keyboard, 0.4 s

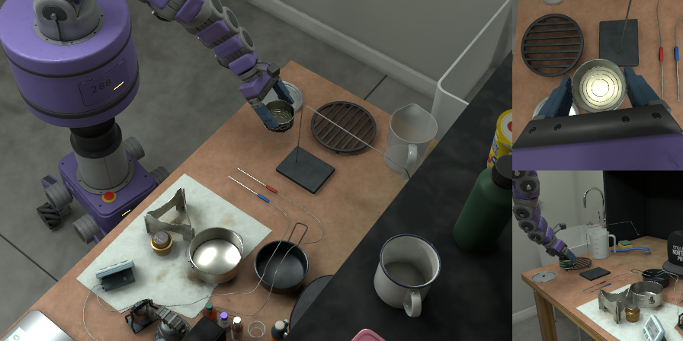R 85 1331 1157, 56 77 -31, -48 -1 -88, 80. Base. Camera 2306, 1 81 59, 100 -2 0

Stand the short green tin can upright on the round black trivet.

> d84 f12 w28 q8 x10
